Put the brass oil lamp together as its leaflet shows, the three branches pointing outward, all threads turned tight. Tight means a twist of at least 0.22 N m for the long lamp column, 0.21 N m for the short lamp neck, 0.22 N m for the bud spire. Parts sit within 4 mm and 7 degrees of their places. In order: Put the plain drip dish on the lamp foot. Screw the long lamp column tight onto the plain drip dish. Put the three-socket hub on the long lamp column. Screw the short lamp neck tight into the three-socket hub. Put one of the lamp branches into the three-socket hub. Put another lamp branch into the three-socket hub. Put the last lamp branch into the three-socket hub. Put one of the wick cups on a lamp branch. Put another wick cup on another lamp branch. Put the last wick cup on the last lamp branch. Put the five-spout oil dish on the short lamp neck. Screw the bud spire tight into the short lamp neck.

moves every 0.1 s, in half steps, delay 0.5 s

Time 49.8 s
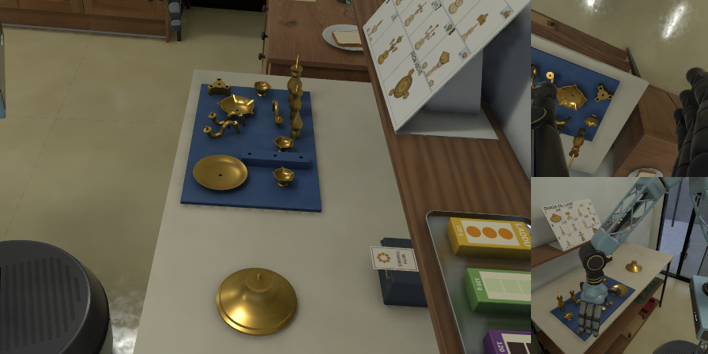C540 R447661605500600500466500594152t500408676i530590678m500590678r470590678e399517530

hold
R504502491t500503500i500497500m500497500r500497500
R511506475500502500500t500504502i500498501m500498501r500498501
R521514451500504500500t500515506i500492503m500492503r500492503
R530520428500506500500t500501500i500498500m500498500r500498500
R539524410500506500500t500506502i500497501m500497501r500497501
R544528399500506500500t500516504i500493502m500493502r500493502
R548530391500508500500t500495497i500502498m500502498r500502498
R550532388500508500500t500495498i500503499m500503499r500503499
R547532388500508500500t500505500i500497500m500497500r500497500
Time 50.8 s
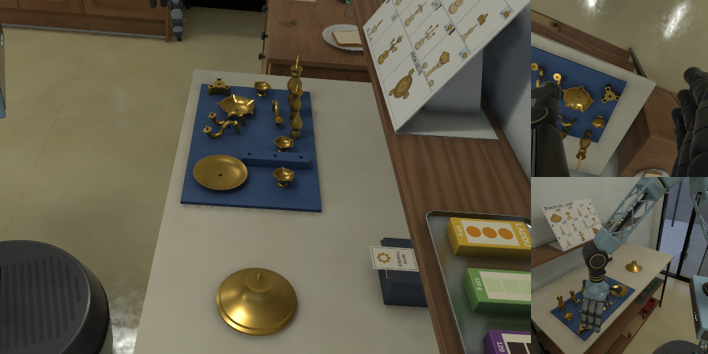C540 R450663598500600500468500595148t500415679i530586680m500586680r470586680e400517528

R549532389500508500500t500495497i500502499m500502499r500502499
R549532389498508499500t500503500i500498500m500498500r500498500
R547532388498508499500t500492496i500504498m500504498r500504498
R546532390498508499500i500502499m500502499r500502499
R549530389498508499500t500495498
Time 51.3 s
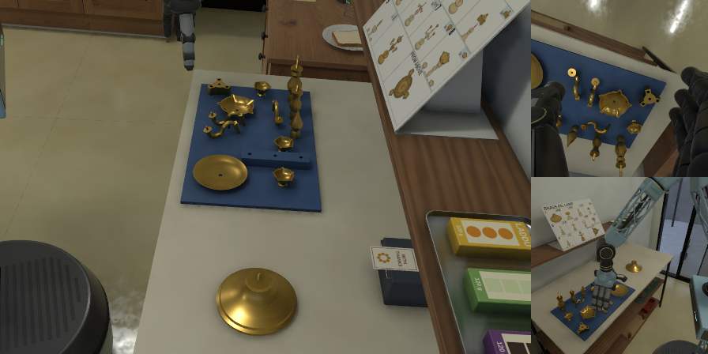C540 R463672567500600501475499597145t500416679i530585679m500585679r470585679e405517515

R549530389500508500500
R549532389500508500500
R546530397498508499500
R541526411498508499500
R529520430
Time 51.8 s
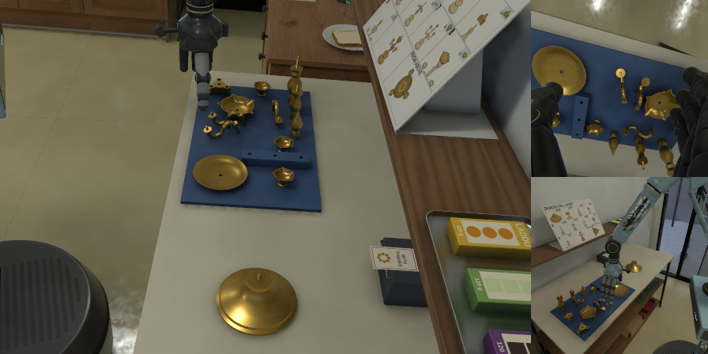C540 R475679540500600500482500598148t500414676i530585678m500585678r470585678e411519506

R521514451498504499500
R512508474
hold
hold
R500498500
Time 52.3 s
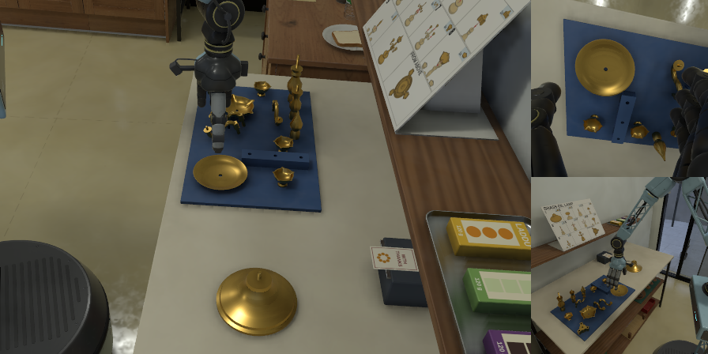C540 R487687514500600501489499599150t500412676i530585678m500585678r470585678e419525493

hold
R500502500
R500514500
R503530500
R506546499
R507558498
R504564498
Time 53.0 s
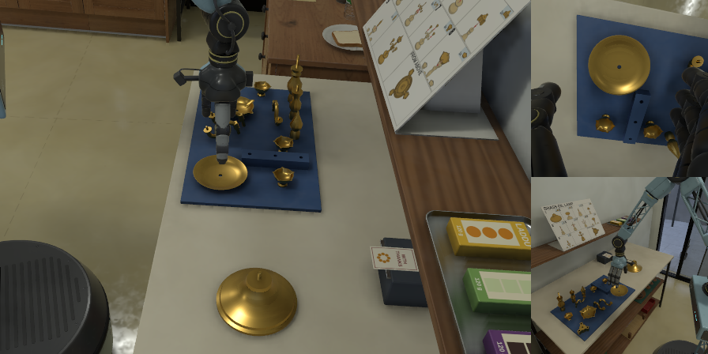C540 R489688508500600500490500600150t500412676i530585678m500585678r470585678e421527490

R500564500
R497560500
R498556499
R500544500
R500534500
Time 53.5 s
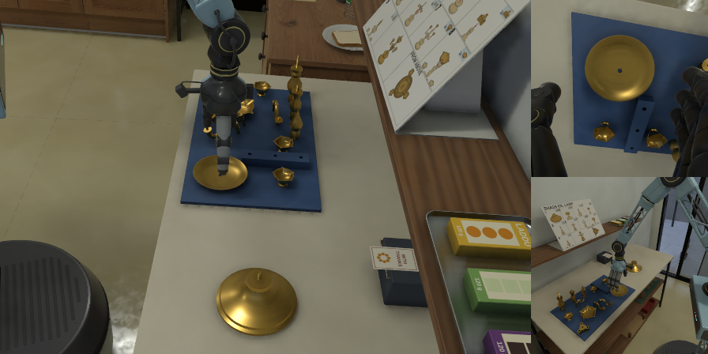C540 R490700508500600500490500600150t500412676i530585678m500585678r470585678e430535490

R500524500
R497520500
R500510500
hold
hold
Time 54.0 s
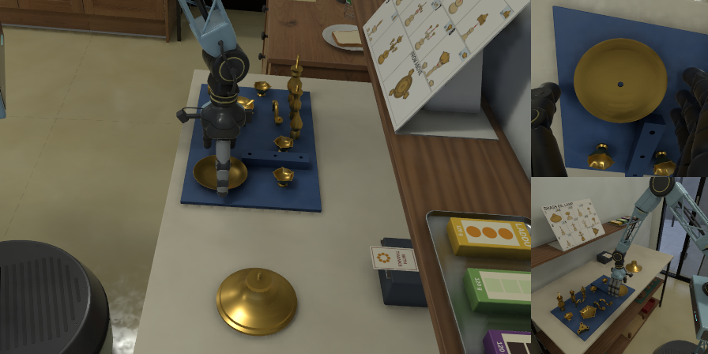C540 R490713508500600500490500599150t500412676i530585678m500585678r470585678e438542492

hold
Rt500503500i500499500m500499500r500499500
Rt500505500i500496500m500496500r500496500
Rt500505500
Rt500504500i500496500m500496500r500496500
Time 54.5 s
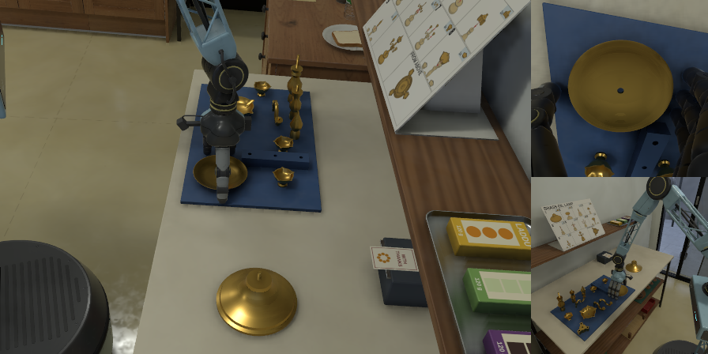C540 R490717508500600500490500600150t500412676i530585678m500585678r470585678e440545493

Rt500503500i500496500m500496500r500496500
Ri500496500m500496500r500496500
Rt500502500i500496500m500496500r500496500
Rt500503499i500497499m500497499r500497499
Rt500503500i500497500m500496500r500497500
Rt500503500i500496500m500501500r500496500
Rt500503500i500495500m500502500r500495500
Rt500504500
Rt500502500i500496500r500501500
Rt500498500i500495500r500501500
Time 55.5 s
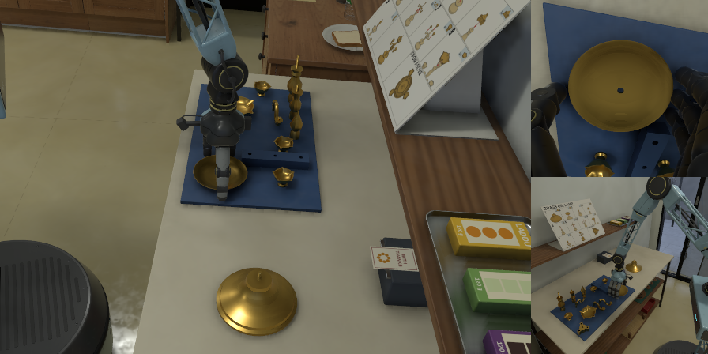C540 R490717508500600500490500600133t500420676i530576679m500576678r470576679e440545493

Rt500498500
Rt500502500i500501500m500499500
Rt500517502i500494501m500492502r500492501
Rt500531502i500486502m500485503r500485502
Rt500538501i500479501m500481503r500480502
Rt500536500
Rt500537499i500479500m500481501r500480501
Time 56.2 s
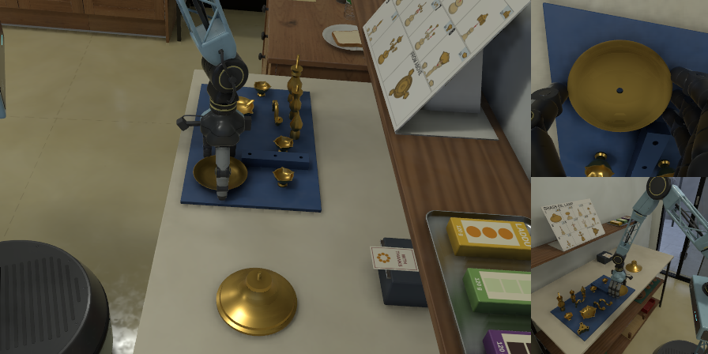C540 R490717508500600500490500600132t500422676i530568678m500577678r470573678e440545493

hold
Rr500480501
R500496500t500537500i500481501m500482502
R500484500
R500470500
R501454496
R503444482500504500500
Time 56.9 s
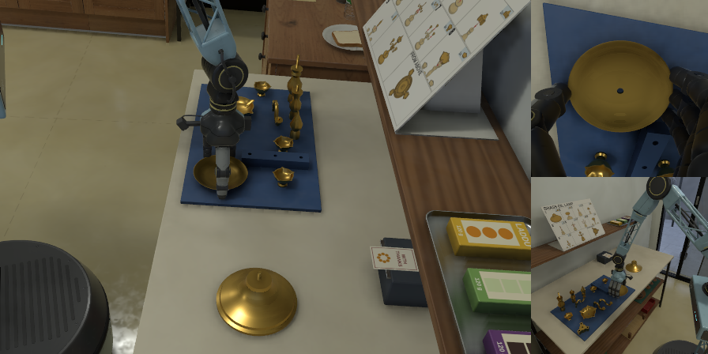C540 R490717508500600500490500600124t500426676i530566678m500573678r470570678e440545493

R512450447500510500500
R522464412502514501500
R529472390500518503500
R529474382500520503500
R527474381500520500500
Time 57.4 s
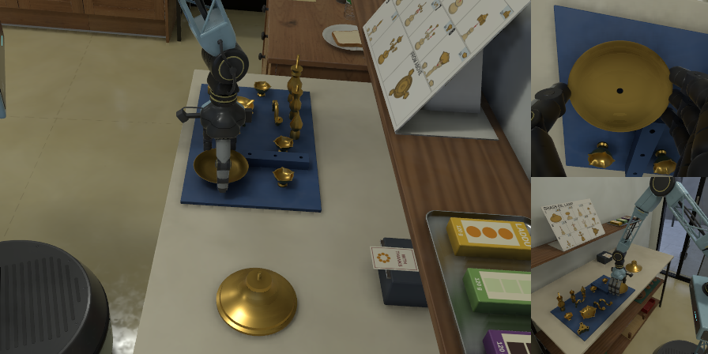C540 R490710507500600500490500600124t500426676i530566678m500573678r470570678e437541492

R529474380500520500500
R530476381500518500500
R529478382498518499500
R529480382498520499500
R530482381500520500500
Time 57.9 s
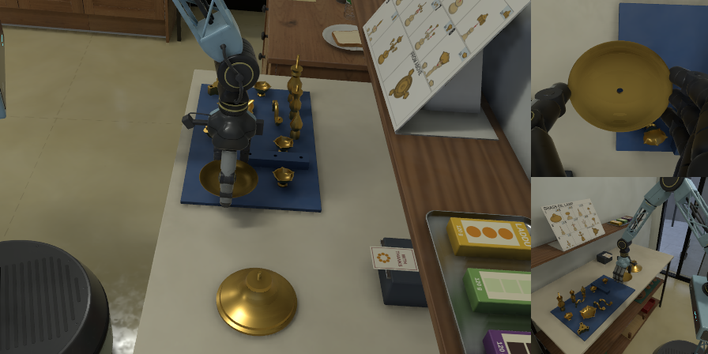C540 R497700479499600500507500600124t500426676i530566678m500573678r470570678e430538474

R529486380499520502500
R528490384498518499500
R526492397498516499500
R519494413498514499500
R516496437498512499500
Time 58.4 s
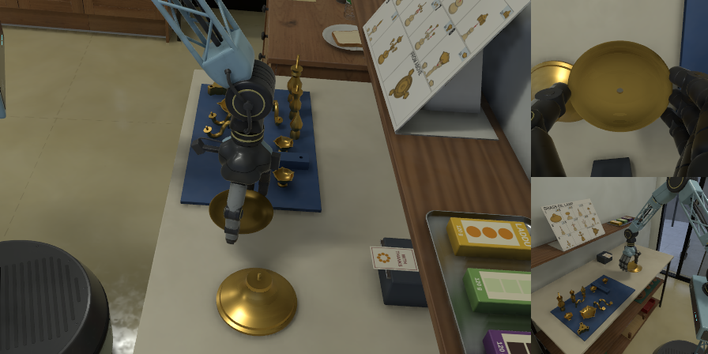C540 R504695450499600500523500597124t500426676i530566678m500573678r470570678e427540462

R511498461
R506498482
R499500494500502500500
hold
hold
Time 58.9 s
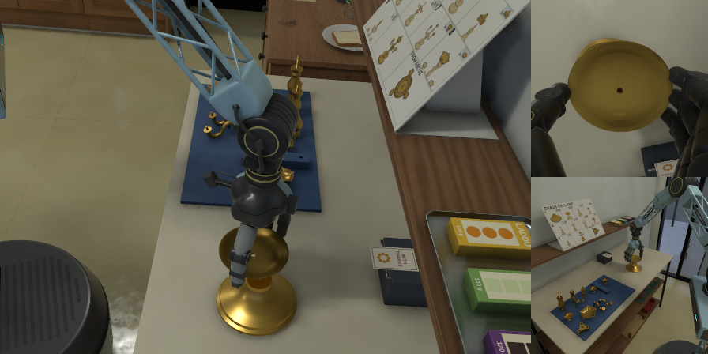C540 R510693421499600500538500592124t500426676i530566678m500573678r470570678e428548448

R510504497498498499500
R518510493
R514516495498500499500
R504516498
R499512502
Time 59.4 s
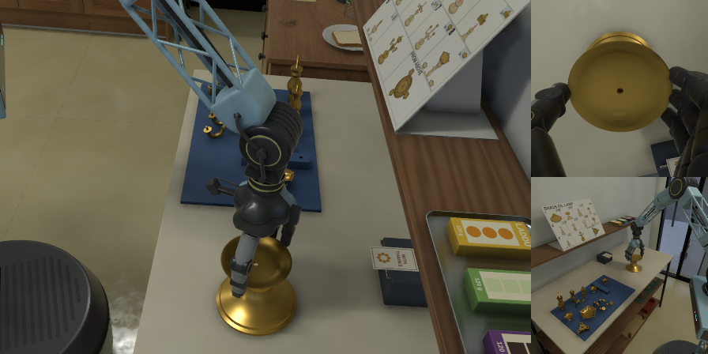C540 R511694419499600500540500592124t500426676i530566678m500573678r470570678e428549447

R500510500
R500506500
hold
hold
R500508500
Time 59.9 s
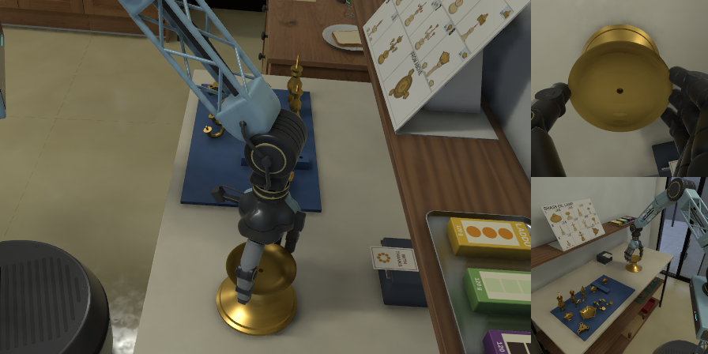C540 R513697418500600499539501592124t500426676i530566678m500573678r470570678e431552447

R500518500
R500520500
R500512500
R500504500
hold
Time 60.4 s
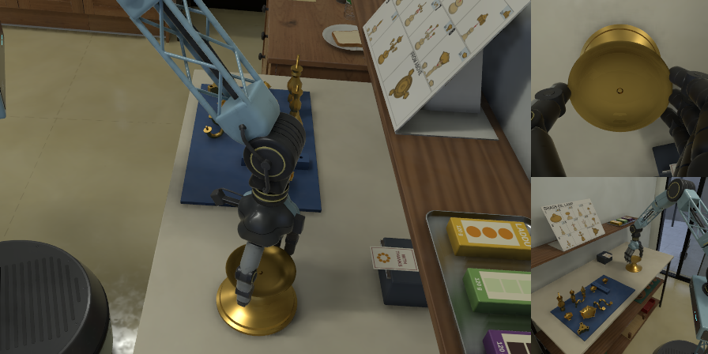C540 R513698418500600499539501592124t500426676i530566678m500573678r470570678e431553447

hold
R500502500t500532501i500487502m500484502r500487502
Rt500514503i500503502m500493503r500503502
Rt500500504i500525498m500505502r500523497
Rt500485501i500547486m500511501r500539489
Rt500482499i500544483m500508500r500547479
Rt500487498i500527486m500511498r500530484
Ri500515489r500518487
